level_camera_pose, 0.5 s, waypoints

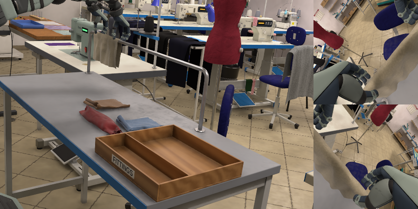R -159 291 1946, -17 98 -11, 78 20 59, 29, tips 13 18 104, 18 60 105, 4 61 105, -10 62 102. L -267 292 2095, -12 99 -9, -81 -15 -57, 29, tips 13 -19 104, 18 -60 106, 3 -61 105, -10 -62 102. Base. Camera 1354, 3 30 95, 100 -9 0
R460573737483598489578520559029t500500500i500500500m500500500r500500500 L433573774488599491419485443029t500500500i500500500m500500500r500500500 B500500500

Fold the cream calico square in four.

R460574736483598489578520559029i500499500m500498500r500497500 L433574774488599491419485443028i500502500m500503500r500503500
